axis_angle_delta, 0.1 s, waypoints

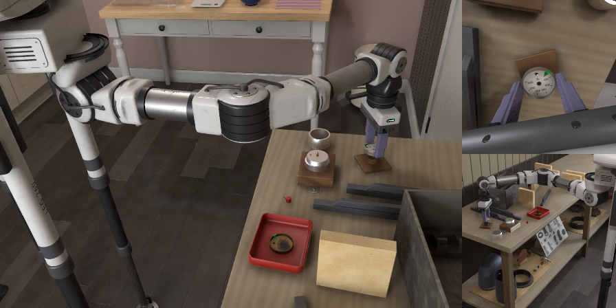R 876 71 859, 1 0 -100, -17 98 0, 49. Base. Camera 609 -795 1489, -8 80 -59, 100 5 -7

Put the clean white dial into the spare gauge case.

position: -4.3 -1.0 4.2; rotation: 0.06 0.02 -1.00 7.0; gripper: 4.1
base: 0.0 0.0 0.0
